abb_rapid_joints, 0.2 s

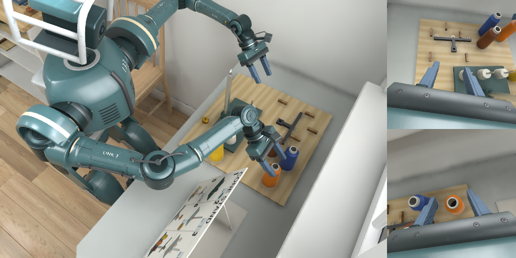R joints 85 -6 -87 59 -138 80 79, 638 62 894, 66 -12 -74, -18 -98 0, 66. L joints 54 89 -53 111 -88 49 -2, 488 394 925, 62 -26 -74, -39 -92 1, 52. Torso joints 301. Base. Camera 600 -490 1770, -24 53 -81, 91 41 -1
T_ROB_R: MoveAbsJ [84.8,-6.1,-87.2,58.9,-137.5,80.2,79.2], vmax, fine, tool0;
T_ROB_R: g_MoveTo 65.5;
T_ROB_L: MoveAbsJ [54.0,89.2,-52.9,110.6,-88.3,49.1,-2.2], vmax, fine, tool0;
T_ROB_L: g_MoveTo 51.9;
Set_torso [300.8];
Set_base [0.0,0.0,0.0];

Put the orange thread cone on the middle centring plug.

T_ROB_R: MoveAbsJ [82.9,-6.6,-88.4,57.9,-138.9,78.9,80.5], vmax, fine, tool0;
